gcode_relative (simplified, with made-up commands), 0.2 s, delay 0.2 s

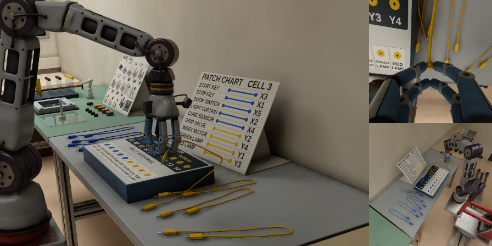R 660 -286 147, -10 -3 -99, 17 -98 1, 9, tips 18 -13 147, 18 12 146, -18 5 146, -18 -7 146. Base. Camera 201 -1403 510, 42 88 -23, 90 -44 -6

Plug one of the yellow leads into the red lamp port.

G91 G1 X-3.7 Y22.2 Z-2.1 A1.4 B-7.8 C-0.1 S0.0
M100 (thumb) -0.1 1.8 -0.5
M100 (ring) 0.0 1.5 0.0
